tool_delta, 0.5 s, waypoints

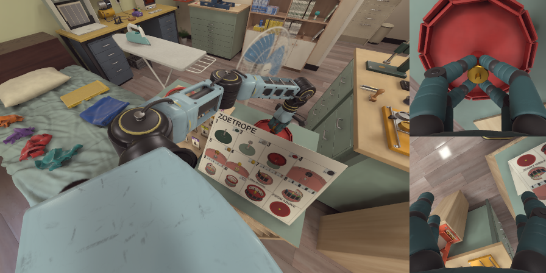R 422 269 -68, 0 100 0, -52 0 85, 112, tips 19 -66 131, 19 66 131, -19 66 131, -19 -66 131. L 347 522 427, 0 100 0, -84 0 -55, 2, tips 19 9 131, 19 -9 131, -19 -9 131, -19 8 131. Base. Head 59 54. Camera 624, 0 81 59, 100 0 0

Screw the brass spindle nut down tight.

R500501500 L499501499500501362542t499520500i500476499m500482500r500525499 B500500500 E499500
